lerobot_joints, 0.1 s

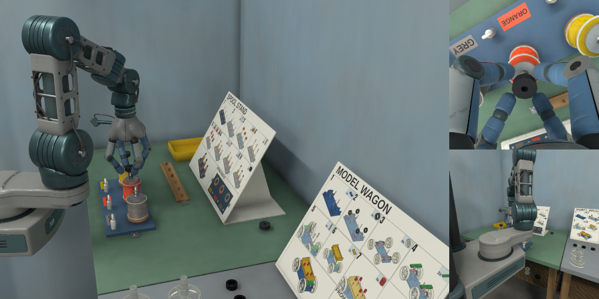R joints 5 -67 -4 134 0 50 29, 345 216 928, 0 0 -100, 84 55 0, 39, tips 0 -29 158, 29 0 157, 0 29 157, -29 0 157. Torso joints 570. Base. Camera 579 -1131 1544, 3 92 -39, 100 -4 0
{"j1.pos": 4.9, "j2.pos": -67.2, "j3.pos": -4.3, "j4.pos": 134.2, "j5.pos": -0.2, "j6.pos": 50.0, "j7.pos": 29.3, "grip.pos": 24, "thumb_x.pos": 0.0, "thumb_y.pos": -29.0, "thumb_z.pos": 157.5, "index_x.pos": 28.9, "index_y.pos": 0.0, "index_z.pos": 157.5, "middle_x.pos": 0.0, "middle_y.pos": 29.0, "middle_z.pos": 157.5, "ring_x.pos": -29.0, "ring_y.pos": 0.0, "ring_z.pos": 157.4, "t1.pos": 569.9, "forward.pos": 0.0, "left.pos": 0.0, "turn_left.pos": 0.0}

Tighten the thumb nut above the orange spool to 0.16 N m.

{"j1.pos": 6.8, "j2.pos": -69.6, "j3.pos": -3.2, "j4.pos": 133.0, "j5.pos": -0.2, "j6.pos": 50.0, "j7.pos": -0.2, "grip.pos": 25, "thumb_x.pos": 0.0, "thumb_y.pos": -29.0, "thumb_z.pos": 157.5, "index_x.pos": 28.4, "index_y.pos": 0.0, "index_z.pos": 157.1, "middle_x.pos": 0.0, "middle_y.pos": 29.4, "middle_z.pos": 157.6, "ring_x.pos": -28.8, "ring_y.pos": 0.0, "ring_z.pos": 157.5, "t1.pos": 569.9, "forward.pos": 0.0, "left.pos": 0.0, "turn_left.pos": 0.0}
